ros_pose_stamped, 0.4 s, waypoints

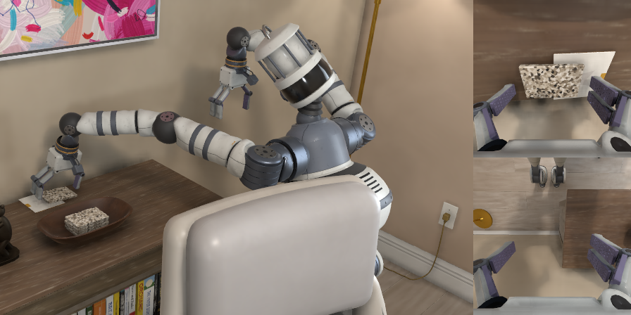R 342 31 249, 0 0 -100, 0 100 0, 120. L 589 489 16, 22 11 -97, 0 99 11, 120. Camera -832 1334 899, 60 -69 -41, -72 -68 9
right_pose: {position: {x: 0.3420, y: 0.0310, z: 0.2490}, orientation: {x: 0.000, y: 1.000, z: 0.001, w: 0.001}}
right_gripper: {position: 0.1200}
left_pose: {position: {x: 0.5886, y: 0.4894, z: 0.0165}, orientation: {x: 0.008, y: 0.992, z: 0.056, w: 0.110}}
left_gripper: {position: 0.1196}

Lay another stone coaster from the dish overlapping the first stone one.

left_pose: {position: {x: 0.5722, y: 0.4914, z: 0.0515}, orientation: {x: 0.007, y: 0.993, z: 0.049, w: 0.104}}
left_gripper: {position: 0.1200}
